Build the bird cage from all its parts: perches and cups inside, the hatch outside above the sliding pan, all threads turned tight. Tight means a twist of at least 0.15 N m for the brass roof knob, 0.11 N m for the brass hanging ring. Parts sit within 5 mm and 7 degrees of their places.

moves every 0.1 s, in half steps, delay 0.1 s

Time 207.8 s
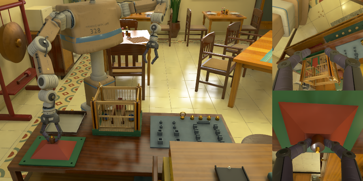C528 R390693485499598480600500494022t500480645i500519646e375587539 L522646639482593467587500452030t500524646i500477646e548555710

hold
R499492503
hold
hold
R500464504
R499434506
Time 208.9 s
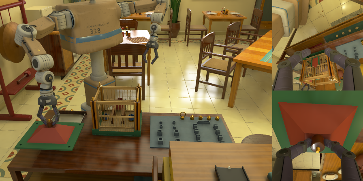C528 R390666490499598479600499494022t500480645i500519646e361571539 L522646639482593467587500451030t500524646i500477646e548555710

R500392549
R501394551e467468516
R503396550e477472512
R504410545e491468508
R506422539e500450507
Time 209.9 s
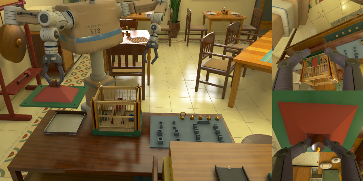C528 R399623513499598479600499494022t500480645i500519646e350548546 L522646639482593467587500452030t500524646i500477646e548555710

R604498548e599458485
R607504546e604466489
R605504547e606474495
R605502547501500497500e607482501
R606504549e611490508
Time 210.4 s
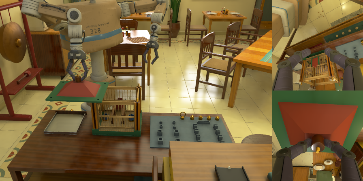C528 R427624524499598480600500494022t500480645i500519646e375537543 L523646639482593467587500451030t500524646i500477646e548555709

R606504549e611496515
R605502547e608500522
R603502547e605504528
R600506543e602510535
R596510539e598518540
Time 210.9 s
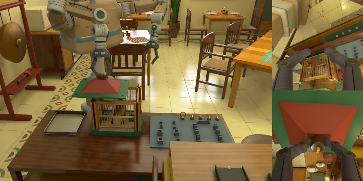C528 R455626537499598480600500494022t500480645i500519646e404536548 L523646639482593467587500452030t500524646i500477646e548555709

R579510531e580520537
R557508523e559518529
R529502512e532512518
Re511504507
hold
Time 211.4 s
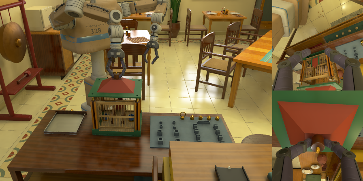C528 R472629543499598480600500494022t500480645i500519646e422539556 L523646639482593467587500451030t500524646i500477646e548555710

hold
hold
hold
hold
R494498499
hold
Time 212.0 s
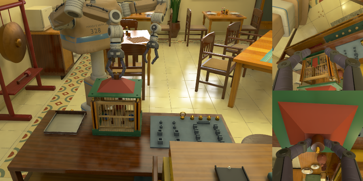C528 R472629542499598480600499494022t500480645i500519646e422539556 L523646639482593467587500452030t500524646i500477646e548555710

R494498499
R496496500
hold
hold
R497498502
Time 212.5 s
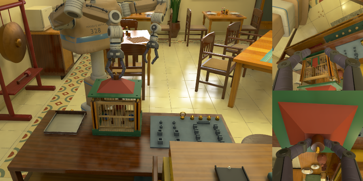C528 R471629542499598480600499494022t500480645i500519646e421540556 L523646639482593467587500452030t500524646i500477646e548555710

R498502504
R498506504
R498506504
R497506502
R497506502
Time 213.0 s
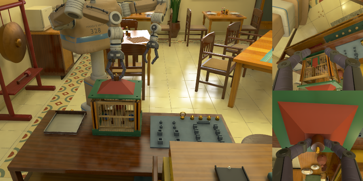C528 R472631542499598480600499494022t500480645i500519646e422541556 L523646639482593467587500452030t500524646i500477646e548555710

R497506502499500498500
R496506500
R496506500
R495506503
R497504502
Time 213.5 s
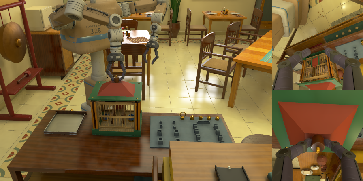C528 R472634542500598480600499494022t500480645i500519646e422542555 L523646639482593467587500452030t500524646i500477646e548555710

R497504502
R496506500
R496506500
R497504502
R497504502
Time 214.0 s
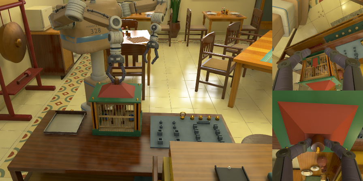C528 R472637542500598480600499494022t500480645i500519646e423544555 L523646639482593467587500452030t500524646i500477646e548555710

R497502502
R497496502
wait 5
R496498500t500524489i500463480
Rt500510497i500485495
Rt500499500i500501500
Rt500497500i500503500
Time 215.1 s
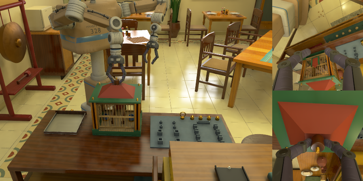C528 R472637542500598480600499494023t500480645i500520646e423545555 L523646639482593467587500451030t500524646i500477646e548555710

Rt500495500i500504500
Rt500492500i500508500
Rt500494501
Ri500504500
hold
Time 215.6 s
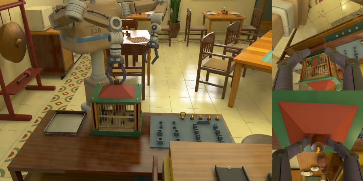C528 R472638542500598480600499494040t500472646i500528647e423545555 L523646639482593467587500452030t500524646i500477646e548555710

hold
R497470502 L506502525503492501500t500503500i500497501
R494442502500498500500t500494500i500506500 L514508553507484500500
R484428505500492500500t500486500i500514500 L523512578511476498500i500497500
R473430510500484500500 L529514591513470499500e496520569
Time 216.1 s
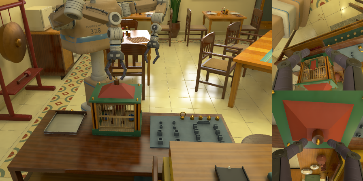C528 R471630542501598480600499496048t500467646i500532647e421541555 L525647647484594469591502459035t500526646i500475647e549556714

R460456511500474500500 L530516597513468499500
R449484513498468501500 L531516598513468499500
R442496513498464501500 L533516597514468500500e480528577
R440500514498464501500 L531516598516468499500
R440500514498464501500e444490483 L531518598516468499500
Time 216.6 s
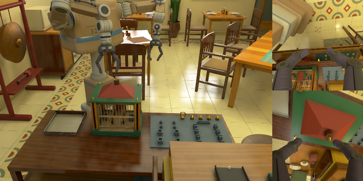C528 R460622546506598479597498523069t500457646i500542647e408534551 L535652673492597477599505488036t500527646i500474646e545562736

R441498516498462501500e444490486 L533518597515468498500
R444498516500462500500 L533516597515468498500
R441498516500464500500 L532516600516468499500
R442498513498464501500 L533516597514468500500
R443500515498464501500 L534516595513468499500
